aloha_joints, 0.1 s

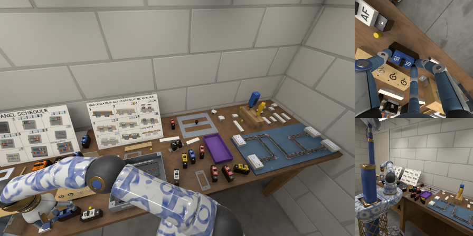R joints -53 65 36 53 -34 71 -16, 292 578 943, 0 0 -100, -15 99 0, 39, tips 0 -60 147, 10 6 147, -10 6 147. Torso joints 593. Base. Camera 21 131 1624, 72 -18 -67, -25 -97 0
[-0.930, 1.130, 0.628, 0.920, -0.596, 1.240, -0.279, 0.28, 0.000, -0.060, 0.147, 0.010, 0.006, 0.147, -0.010, 0.006, 0.147, 0.593, 0.000, 0.000, 0.000]

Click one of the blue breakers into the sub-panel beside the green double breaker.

[-0.931, 1.131, 0.628, 0.918, -0.596, 1.241, -0.280, 0.11, 0.000, -0.033, 0.147, 0.004, 0.002, 0.145, -0.005, 0.003, 0.144, 0.593, 0.000, 0.000, 0.000]
